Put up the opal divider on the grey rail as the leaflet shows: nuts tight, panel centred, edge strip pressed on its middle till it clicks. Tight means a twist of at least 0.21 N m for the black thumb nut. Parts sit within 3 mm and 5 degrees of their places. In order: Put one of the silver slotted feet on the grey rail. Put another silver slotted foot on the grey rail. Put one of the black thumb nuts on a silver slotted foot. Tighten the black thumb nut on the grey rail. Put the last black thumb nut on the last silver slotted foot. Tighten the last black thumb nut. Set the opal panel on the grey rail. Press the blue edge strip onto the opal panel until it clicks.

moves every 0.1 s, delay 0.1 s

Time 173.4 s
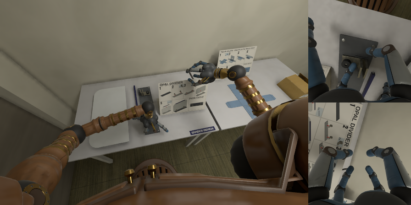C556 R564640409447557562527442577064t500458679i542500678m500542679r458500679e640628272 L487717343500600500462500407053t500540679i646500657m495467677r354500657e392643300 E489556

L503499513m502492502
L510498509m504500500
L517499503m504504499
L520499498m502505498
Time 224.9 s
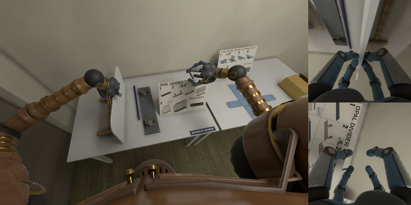C557 R565639408447557562527442577064t500458679i542500678m500542679r458500679e641628271 L429651378498590544445536424009t500519674i513501676m505490675r489503674e346608286 E489556

L512468501500500501500m494532472
L520474502500499501500r525482481e513486528
L530481504500498501500t500493496i465502470r525481481e521489535
L540488506499497501500t500494497e530492541
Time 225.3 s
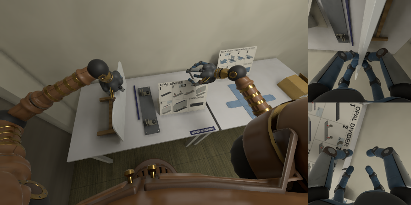C557 R565639408447557562527442577064t500458679i542500678m500542679r458500679e641628271 L437640380496590544446535424009t500519674i513501676m505490674r489503674e350602297 E489556

L547494507499496502500m493533471e538494545
L550496508500496502500e542496543
L549497507500497502500i464502469r524481482e543493540
L545496506500497502500t501494497e539486536
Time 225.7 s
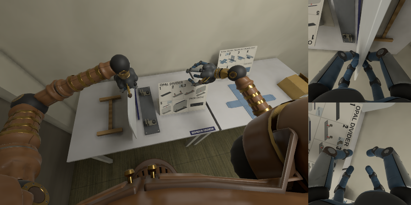C557 R565640408447557562527442577064t500458679i542500678m500542679r458500679e641628271 L457640384491590542449532420010t500519674i513501676m505490674r489503675e366599315 E489556

L537496504500497502500t501494497e533482530
L529496502t501494497i464502468m493533470e526478524
L520495501500499501500t501494497e517480517
L511495500t500485490i470499477m496528478r529496478e511489510
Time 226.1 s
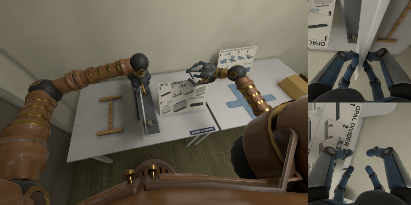C557 R564640408447557562527442577064t500458679i542500678m500542679r458500679e640628271 L473640387486590542452531418010t500519675i513501676m504490674r488504675e383591330 E489556

L505495499e506495505
Lm495528478r528496478e502498502
Li469499476r527494479
hold
